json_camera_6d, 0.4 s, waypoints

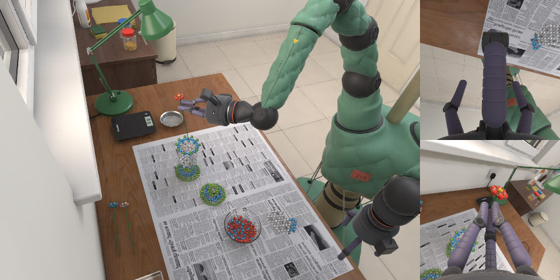R -79 -101 856, -90 -15 40, 5 -97 -25, 7. L 375 275 754, -6 67 74, -92 -33 23, 102. Camera 881, 6 -67 -74
{"right": {"position": [-0.079, -0.101, 0.856], "rotation": [-0.426, 0.205, -0.881, 0.053, -0.967, -0.250], "gripper": 0.007}, "left": {"position": [0.375, 0.275, 0.754], "rotation": [-0.398, 0.660, -0.637, -0.915, -0.331, 0.229], "gripper": 0.102}}

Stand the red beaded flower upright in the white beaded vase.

{"right": {"position": [-0.086, -0.049, 0.912], "rotation": [-0.426, 0.204, -0.881, 0.053, -0.967, -0.250], "gripper": 0.000}, "left": {"position": [0.375, 0.275, 0.754], "rotation": [-0.398, 0.659, -0.638, -0.915, -0.332, 0.228], "gripper": 0.102}}
